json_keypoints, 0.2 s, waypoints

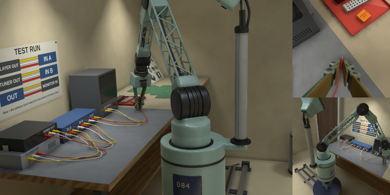R -677 -494 827, -20 -19 -96, -69 72 0, 10. Base. Camera 1545 311 1434, -92 -31 -23, -31 95 -5
{"arm": {"points": [-653.0, -471.0, 942.0, -666.1, -504.8, 826.6, -687.2, -482.8, 826.6]}, "base": [0.0, 0.0, 0.000]}

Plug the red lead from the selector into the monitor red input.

{"arm": {"points": [-649.6, -473.3, 958.0, -666.4, -503.4, 842.6, -680.4, -489.0, 842.6]}, "base": [0.0, -0.1, 0.001]}
